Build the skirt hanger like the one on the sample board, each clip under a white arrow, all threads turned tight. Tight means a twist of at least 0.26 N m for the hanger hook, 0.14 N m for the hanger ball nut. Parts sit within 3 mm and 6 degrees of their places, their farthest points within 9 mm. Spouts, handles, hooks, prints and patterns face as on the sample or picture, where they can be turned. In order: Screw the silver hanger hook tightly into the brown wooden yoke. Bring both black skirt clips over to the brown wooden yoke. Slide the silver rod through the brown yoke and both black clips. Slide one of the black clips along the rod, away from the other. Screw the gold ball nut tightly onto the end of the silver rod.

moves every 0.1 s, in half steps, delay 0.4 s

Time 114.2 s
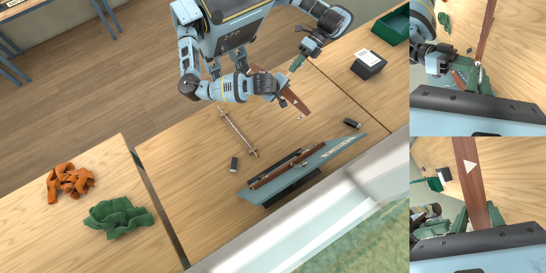C564 R562714402554574540440567456041e464699404 L568699416441567455554574540004e636709492

L496504497
L495506495
L493506495
L495506495
L496504497
L498504498
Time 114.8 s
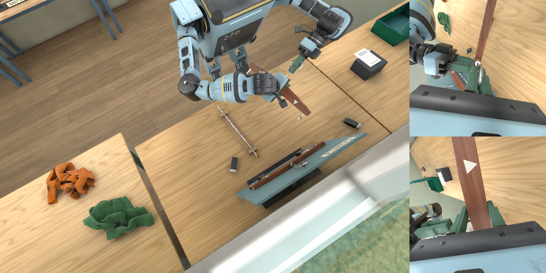C564 R562714402554574540440567456041e464699404 L567700415441567455554574540004e636709492

hold
L498502498
hold
hold
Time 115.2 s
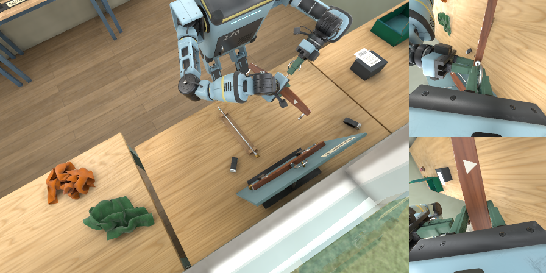C564 R562714402554574540440567456041e464699404 L566701415441567455554575540004e635710491

L502498502502496502500
L505494505504494503500
L505494505
hold
L504496501500498500500
hold
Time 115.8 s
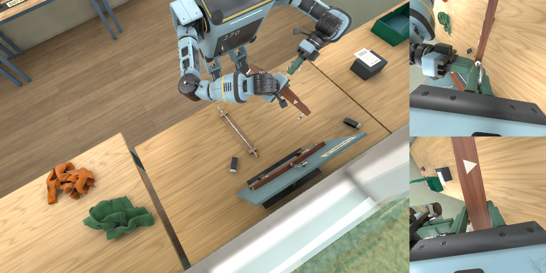C564 R562714402554574540440567456041e464699404 L567700415441567455552574542004e635710491

hold
hold
L500500500513486510500
L498500500529468522500
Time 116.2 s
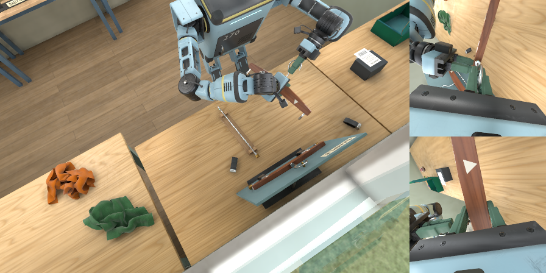C564 R562714402554574540440567456041e464699404 L567700415441567455551574543004e636709491

L498500500546448535500
L500500500558436545500
L500500500564430550500
L500500500564430548500e502496502
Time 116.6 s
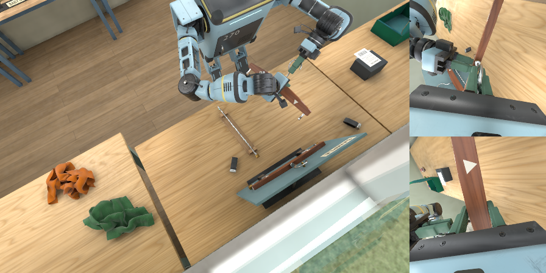C564 R562714402554574540440567456041e464699404 L567700415441567455540573555004e636710491

L500500500555438540500
L500500500544450533500
L500502500523472520500
L498500500507490507500
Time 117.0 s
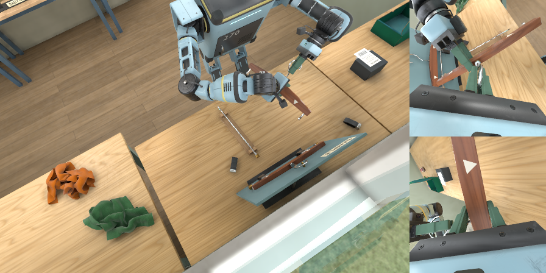C564 R562714402554574540440567456041e464699404 L567700415441567455483544588004e635710491

L498502498
L496504497500500500500
L496504497
L496502497
